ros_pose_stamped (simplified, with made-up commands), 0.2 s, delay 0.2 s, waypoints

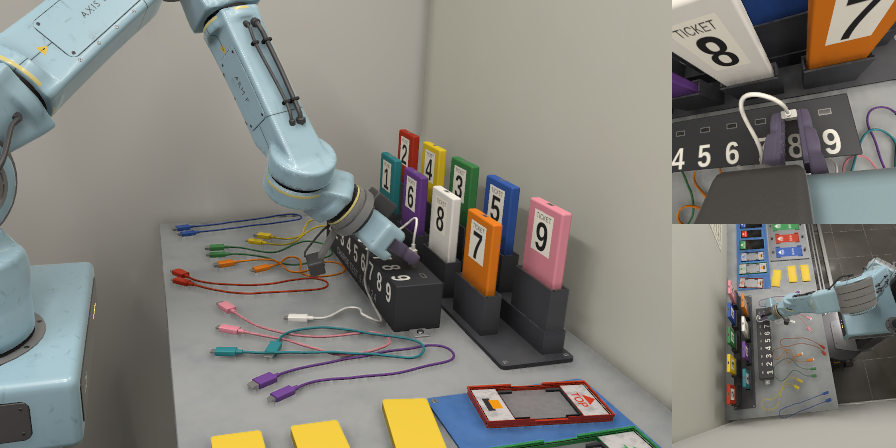R 598 94 885, 78 0 -62, 0 -100 0, 14. Base. Camera 254 -732 1212, 27 91 -31, 96 -27 3
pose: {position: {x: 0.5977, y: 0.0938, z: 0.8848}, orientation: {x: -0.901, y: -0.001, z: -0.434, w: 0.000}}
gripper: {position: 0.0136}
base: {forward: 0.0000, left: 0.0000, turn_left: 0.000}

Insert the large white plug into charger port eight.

pose: {position: {x: 0.5972, y: 0.0937, z: 0.8825}, orientation: {x: -0.908, y: 0.002, z: -0.419, w: 0.001}}
gripper: {position: 0.0001}
base: {forward: -0.0001, left: -0.0003, turn_left: 0.000}
